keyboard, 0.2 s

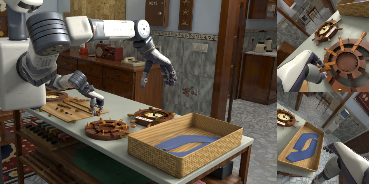R 74 245 1097, 0 100 0, 84 0 55, 96, tips 15 -12 123, 21 106 124, 4 106 125, -13 107 122, -28 104 102. L -202 515 1523, 1 100 2, -76 2 -65, 3, tips 16 -33 124, 16 -57 126, 7 -45 63, -10 -43 56, -22 -42 51. Base. Camera 599, 1 25 97, 100 -3 0

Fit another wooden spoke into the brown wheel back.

L> a2 f2 s12 q8 x3
